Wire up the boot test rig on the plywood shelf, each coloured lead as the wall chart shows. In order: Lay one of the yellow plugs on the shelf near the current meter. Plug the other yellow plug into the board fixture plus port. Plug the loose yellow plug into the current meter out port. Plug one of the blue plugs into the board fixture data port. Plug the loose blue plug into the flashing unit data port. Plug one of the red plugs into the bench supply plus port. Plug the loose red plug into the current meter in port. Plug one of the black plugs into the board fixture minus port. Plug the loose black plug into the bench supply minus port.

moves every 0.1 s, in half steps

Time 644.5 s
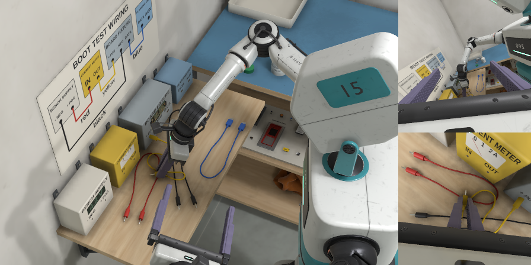C549 R468853521462592497492500600011e545768574 L499755431517507598593532481128e525814348

R500488500500504500500
R498474501500510500500
R495458504499518504500
R491452505500526506500
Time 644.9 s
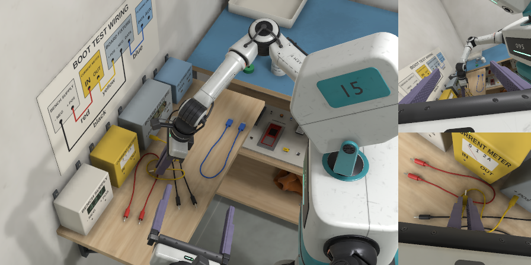C549 R468848521460592500500500600011e545766574 L499755431517507598593532481128e525814348

R485456506501532510500e492474488
R481466506502534512500
R481486506504534513500
R481504508504532513500
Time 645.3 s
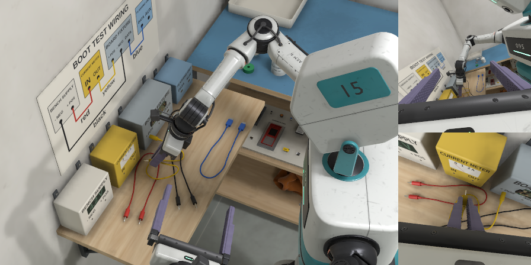C549 R464841523454588512524500597011e542762571 L499755431517507598593532481128e525814348

R482518510503530510500
R481526512502526506500
R481528512501516502500
R484522509501508502500
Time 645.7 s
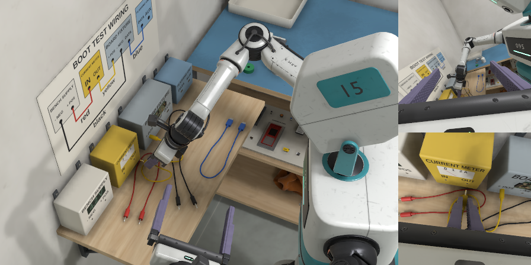C549 R460846525453586521542500591011e537765566 L499755431517507598593532481128e525814348

R491512505500504500500
hold
R500500500500500500500
hold
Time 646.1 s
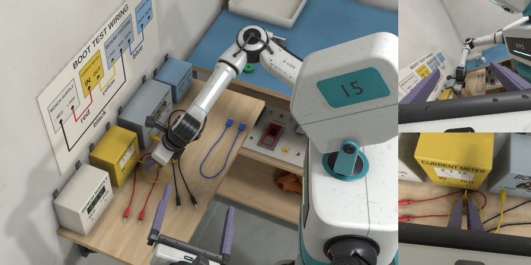C549 R459847526453585522544500590011e536766566 L499755431517507598593532481128e525814348

hold
R495500504
R491500505
R491500505
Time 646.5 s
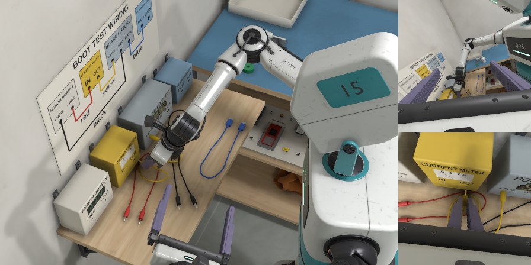C549 R458847526453585522543500590011e536766565 L499755431517507598593532481128e525814348

R491500505501500502500
R489500505
R489500505
R490500503
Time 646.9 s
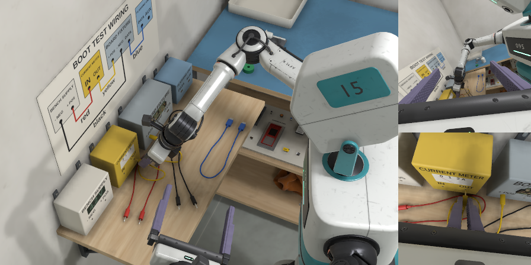C549 R456847528453585523544500590011e535766565 L499755431517507598593532481128e525814348

R490500503
R491500505501500502500
R489500505
R487500506
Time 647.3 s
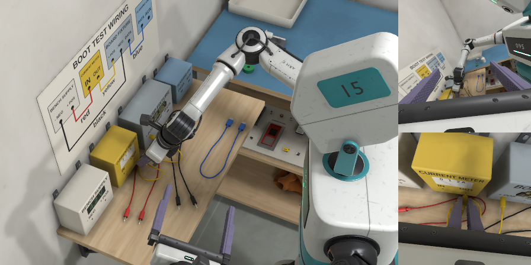C549 R454847528452585523543500590011e535767565 L499755431517507598593532481128e525814348

R484500509502500501500
R485500506e496492493
R484500509501500504500e496492493
R482500510e500500500
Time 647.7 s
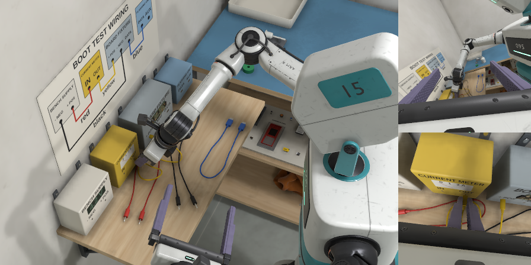C549 R453847529453585523544500590011e534766564 L500755431517507598593532481128e525814348

R478500511
R475500514
R478498511
R478498511502500506500
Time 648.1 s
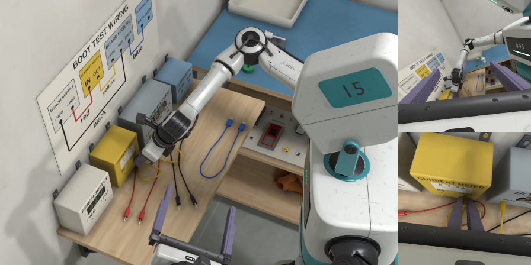C549 R452847529453585523543500590011e534766564 L500755430517507598593532481128e525814348

hold
hold
hold
R486498508501500504500
R495500504501500502500
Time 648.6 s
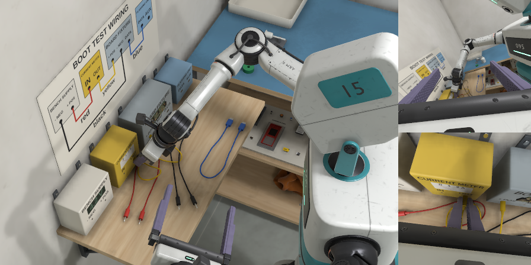C549 R452847529453585523543500590011e534766564 L499755431517507598593532481128e525814348

R498500501
R502500499500500500500
R504500499
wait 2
R504500499500500500519
hold
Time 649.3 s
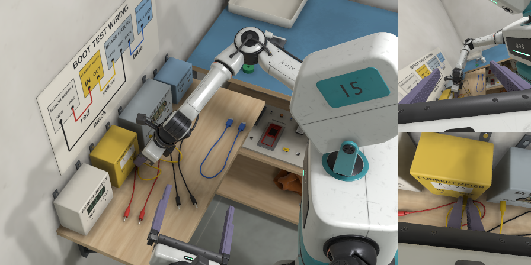C549 R452847529452585523543500590011e535766564 L499755431517507598593532481128e525814348

hold
hold
hold
hold
R500498500
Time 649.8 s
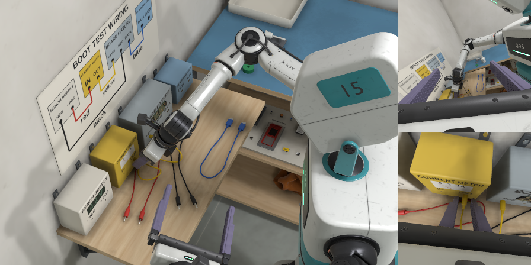C549 R453847529452585523543500590030e535766564 L499755431517507598593532481128e525814348

R503488497
R511476495500502500500
R522462498499506498500
R532454503499510498500
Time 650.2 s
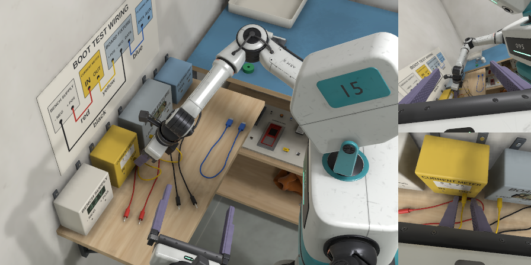C549 R455842528453585524545500589030e536764565 L499755431517507598593532481128e525814348

R542468515499522498500
R548486527497532497500
R550496533497536497500
R550498535499536496500e511490507
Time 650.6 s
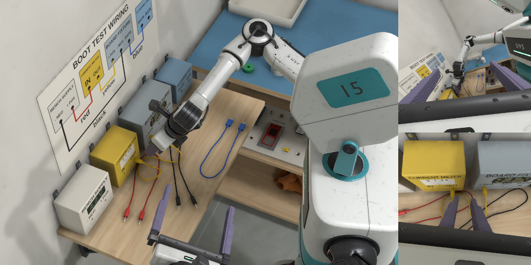C549 R465838533460586531562501578030e539761568 L499755431517507598593532481128e525814348

R552498535499536496500e510490505
R551498533497536497500
R551500533497538497500
R551500533497538497500
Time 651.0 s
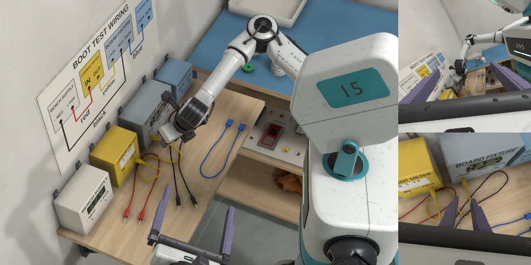C549 R476838541471588539581501558030e542760570 L499755431517507598593532481128e525814348

R550500533497536497500
R551500533497536497500
R551502531497536497500
R551502531497536497500
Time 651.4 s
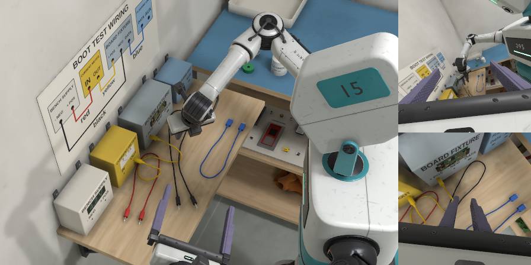C549 R487838548484589542594501534030e547761574 L499755431517507598593532481128e525814348

R551502531498536499500
R551502531498536499500e524500516
R551504531498536499500e526500517
R551506531496536499503e529506519
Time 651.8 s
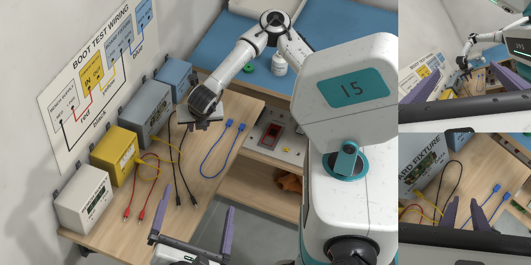C549 R498838554496590543600501507030e552762578 L499755431517507598593532481128e525814348

R552506528496538499500
R550506529496536499500
R550506529498536499500
R550506529498536499500
